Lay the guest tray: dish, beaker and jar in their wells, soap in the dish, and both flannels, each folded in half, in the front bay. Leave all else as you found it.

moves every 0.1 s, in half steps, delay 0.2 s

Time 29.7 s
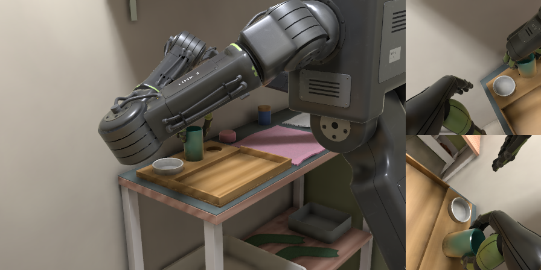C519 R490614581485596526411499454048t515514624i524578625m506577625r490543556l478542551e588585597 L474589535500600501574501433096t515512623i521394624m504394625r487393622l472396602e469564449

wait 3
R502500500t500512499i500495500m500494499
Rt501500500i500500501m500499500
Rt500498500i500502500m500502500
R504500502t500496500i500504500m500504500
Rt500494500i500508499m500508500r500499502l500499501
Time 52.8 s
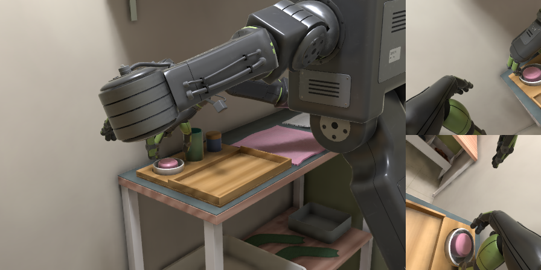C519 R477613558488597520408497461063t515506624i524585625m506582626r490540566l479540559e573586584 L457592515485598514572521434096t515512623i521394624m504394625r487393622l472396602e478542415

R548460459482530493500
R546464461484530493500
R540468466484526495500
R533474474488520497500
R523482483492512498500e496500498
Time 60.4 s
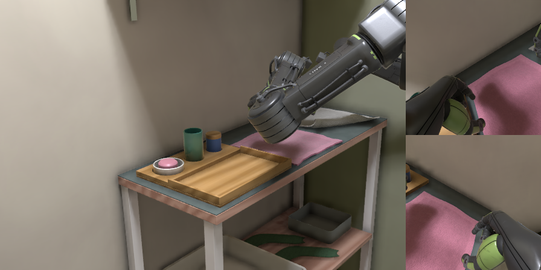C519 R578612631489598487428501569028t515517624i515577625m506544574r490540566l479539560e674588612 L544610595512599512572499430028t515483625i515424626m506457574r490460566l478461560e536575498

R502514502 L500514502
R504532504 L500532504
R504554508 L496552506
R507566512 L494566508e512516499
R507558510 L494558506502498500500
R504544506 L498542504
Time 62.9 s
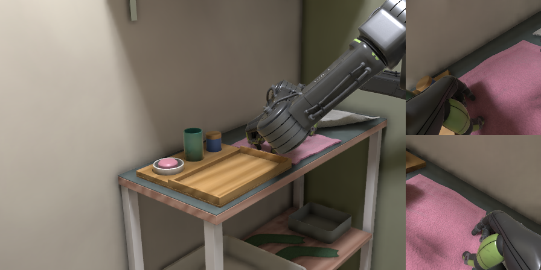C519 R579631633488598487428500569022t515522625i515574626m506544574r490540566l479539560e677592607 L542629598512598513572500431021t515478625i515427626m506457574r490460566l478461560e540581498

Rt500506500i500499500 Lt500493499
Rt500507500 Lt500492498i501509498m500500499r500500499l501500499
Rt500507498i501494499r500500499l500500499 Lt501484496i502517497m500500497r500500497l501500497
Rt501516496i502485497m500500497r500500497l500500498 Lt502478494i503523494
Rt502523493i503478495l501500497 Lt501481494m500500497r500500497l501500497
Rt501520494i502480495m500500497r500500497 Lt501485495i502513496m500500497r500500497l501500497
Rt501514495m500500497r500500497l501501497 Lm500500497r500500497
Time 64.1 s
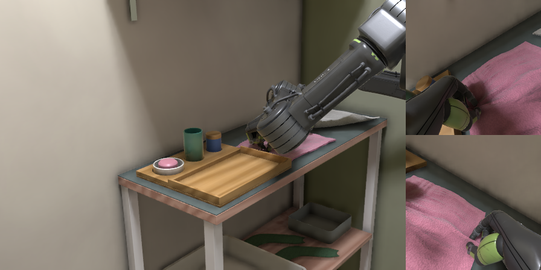C519 R579631633489598487428501569000t516540622i517558623m506544568r490540561l479539555e677592607 L542629598512598513572500431000t517461622i517442623m506456567r490460559l479461554e540581498

R502486500t501512496i502488496m500500497l500501498 L502488496t500487496i502514495r499499499l500499499
R502472500 L502476498m500499498r499499499l500499499
R502456500t500512496m500501498r499501499 L502456500
R502442500l500501499 L502440498t501486495i503514495r500499499l500499499
R502426498t500513495i501487495r499501499 L502426500i503514495r500499499
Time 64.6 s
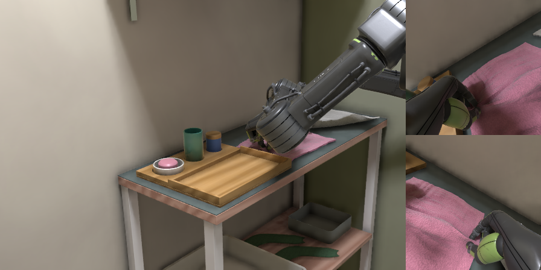C519 R579628633489598487428501569000t517541622i517558623m506544564r491540557l479540552e677592608 L542626598513598512572499431000t516460623i516443624m506456563r490459557l478459552e539579498

R502416498t501513495r500502499l500501499 L502416500e477470515
R502410498 L502410500t500485494i501515494r500498499
R502410496e480470529 L502410500
R502416498 L504416500498502500500i502515494
R502426498 L504426500
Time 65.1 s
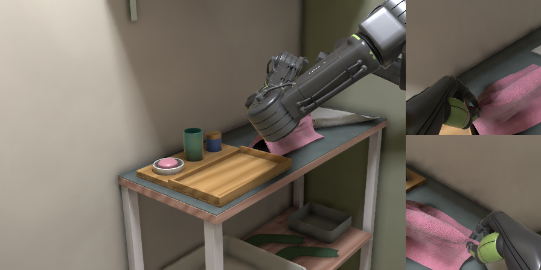C519 R579607633488598487428501569000t516541622i516558623m506545563r490543556l478542551e673586614 L542605598512598513572500431000t516460623i516443624m506455563r490457556l478458551e534572501

R502444498 L504444500
R502464498 L502464500
R502482498 L502482500i502516494
hold
Lt500484494
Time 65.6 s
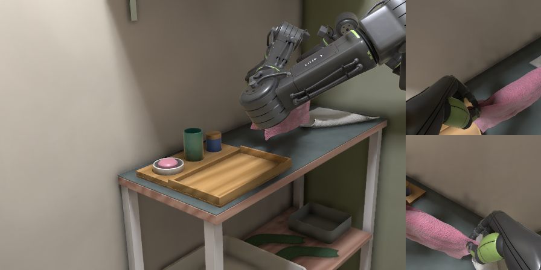C519 R579592633488598487428501569000t516541622i516559623m506545563r490543556l478542551e669581618 L543590598513598512572499430000t517460623i517444624m506455563r490457556l478458551e532568505

Li502516493
hold
Lt501483493
hold
B499500503
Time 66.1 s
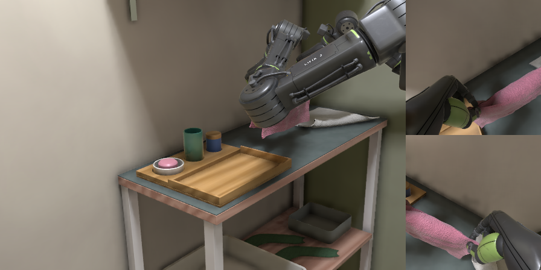C519 R579592633489598487428501569000t516541622i516558623m506545563r490543556l478542551e669581618 L543590598513598512572499430000t516460623i516444624m506456563r490457556l478458551e532568505

B497500514
B494500531
B491500547
B489500559
B488500566
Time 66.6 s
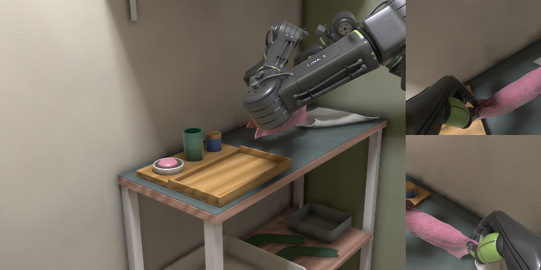C519 R573592627489598486424501565000t516541622i516559623m506545563r490543556l478542551e662581617 L539590590512599512576499435000t516460623i516444624m506456563r490457556l478458551e535568494

B487500568
B487499565
B489499557
B492500544
B495500530
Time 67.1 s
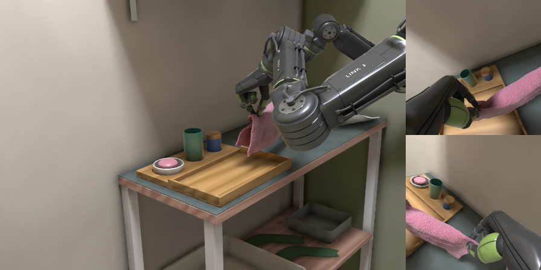C519 R555592600493598484411501545000t517541622i516558623m506545563r490543556l478542551e644581612 L530590556509598515589499455000t516460623i516444624m506456563r490457556l478458551e549568462

L500498502
hold
hold
hold
hold
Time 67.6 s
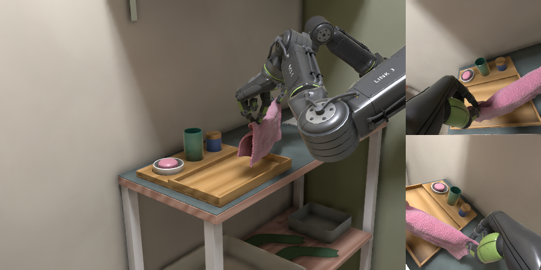C519 R550592592494598484408501538000t517541622i516558623m506545563r490543556l478542551e639581611 L529590546508598516592499462000t516460623i516444624m506456563r490457556l478458551e553568456

hold
hold
hold
R502498502
hold
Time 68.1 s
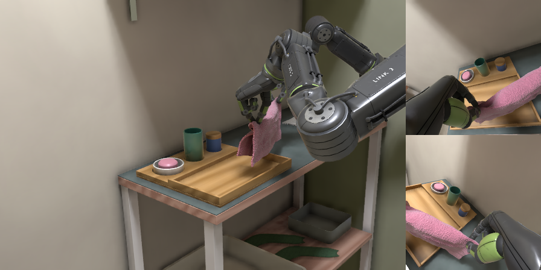C519 R550592592494598484408501538000t517541622i516558623m506545563r490543556l478542551e640581611 L529590546507598516592499462000t516460623i516444624m506456563r490457556l478458551e553568456

hold
hold
R507498484500504500500 L501498486500504500500
R510500465500508500500 L498500468500508500500
R515502437500512500500e489506483 L493502444500516500500
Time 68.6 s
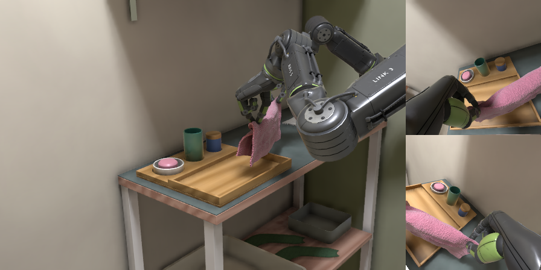C519 R551592592494598484408501539000t517541622i516558623m506545563r490543556l478542551e639582610 L529590546508598516592499461000t516460623i516444624m506456563r490457556l478458551e553568455

R520504417500518500500e483494491 L490502424500522500500
R523502405502522500500e472482495 L489502410502524500500
R525502401502522500500e460474492 L489504406502526500500
R525504401500522500500e451470485 L489510412500526500500
R523506405500522500500t501513495e450478467 L488516423500524500500
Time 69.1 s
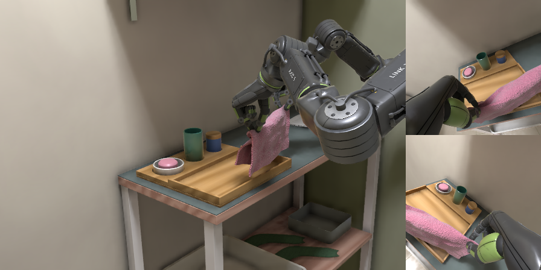C519 R555593572491599485415500552000t516541622i516558623m506545563r490543556l478542551e633579607 L527591528510598515584499446000t516460623i516444624m506456563r490457556l478458551e560558430

R520518419498520500500e463500450 L491532448498516498500
R517532435498516498500 L493548474
R508548466498508498500 L498558496498502498500
R501558490498502496500 L500560504498500496500
R500564502496500496500 L498560508496500496500
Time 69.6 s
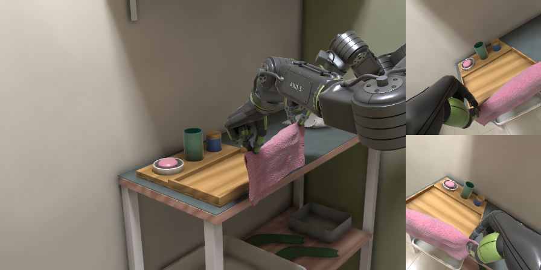C519 R559599550489599487425501566000t516542622i516559624m506545563r490543556l478542551e626580597 L524601513513598512575498434000t516459623i516444624m507456563r490457556l478458551e565552421

R496564506496500496500 L493558510496500496500
R485556515496500496500e514508505 L475542523496500496500
R473546525494500496500e506498508 L458526536494500496500
R458528540494500494500e497490510 L450516547494500494500
R451516549494500494500e486484509 L451512549494500494500
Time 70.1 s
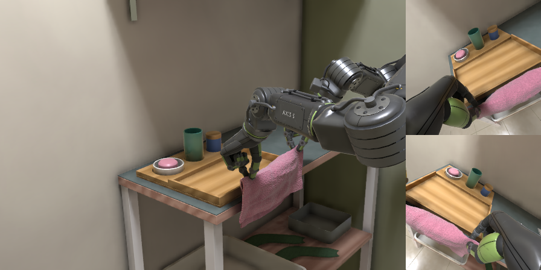C519 R556615551493598484425506566000t516541622i516559624m506545563r490543556l478542551e631583597 L520615517517598508575493434000t516459623i516444624m506456563r490457556l478458551e563562430

R447508551494500494500i502486495 L452510547494500494500
R451508549494500494500 L454508542494500494500
R452510545494500494500 L456510540496500494500
R452512545494502494500t501514494 L456512540496500496500
R454512542494502494500 L458514540494500496500
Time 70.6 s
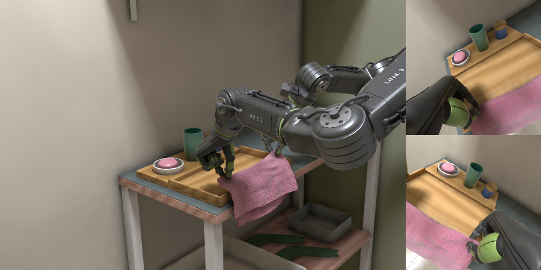C519 R544620562499598478426514566000t516541623i516558624m506545563r490543556l478542551e628580599 L507619527523597503574484434000t516459623i516444624m506456563r490457556l478458551e556567446

R454512542494500496500 L460512538494500496500
R460512538496500496500e472472492 L464512534496498498500
R466512534498500496500e470466494 L468510532498498498500
R468510532498500498500e470462492 L468510530498500498500
R468510532496500498500e469460488 L470510530496500498500
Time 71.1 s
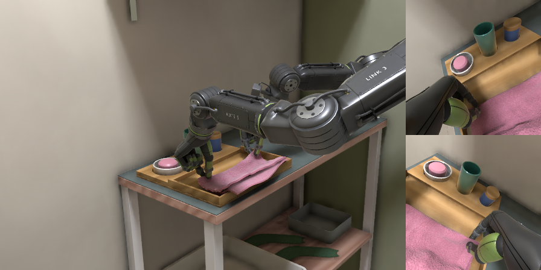C519 R531625574505596473427522565000t516541623i516558624m506545563r490543556l478542551e619572597 L495623538528596498573477435000t516459623i516444624m506456563r490457556l478458551e550568469

R471510528496500498500e469462484 L473510525496500498500
R479508525498502498500e473466483 L481508521
R489502515 L491502511
hold
L502496500
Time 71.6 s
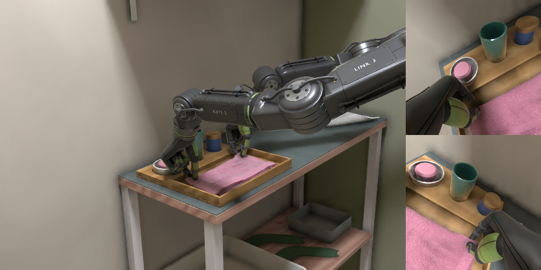C519 R523628581508595470428526564000t516541623i516558624m506545563r490543556l478542551e613563594 L488627545531595496572474436000t516460623i516445624m506456563r490457556l478458551e549563484

hold
hold
hold
hold
R504496500
